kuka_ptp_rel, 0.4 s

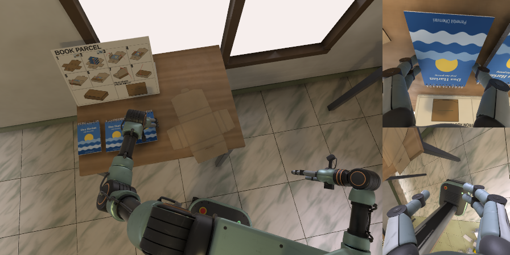R joints -6 18 110 47 -95 91, 398 -197 144, 6 48 -87, 19 -86 -47, 65, tips 0 -41 146, 12 40 147, -12 40 147. L joints -2 38 75 35 -65 -70, 430 532 31, 18 10 -98, -47 88 1, 101, tips 0 60 146, 12 -59 148, -12 -59 147. Torso joints 801. Base. Camera 128 217 1151, 31 8 -95, 29 -96 2

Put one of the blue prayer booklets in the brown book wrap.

R: PTP_REL {A1 0.05, A2 0.05, A3 -0.11, A4 0.07, A5 0.03, A6 -0.03}
R: GRIP(65.2)
L: PTP_REL {A1 -0.41, A2 -0.02, A3 6.24, A4 -2.60, A5 -5.45, A6 10.07}
L: GRIP(86.4)
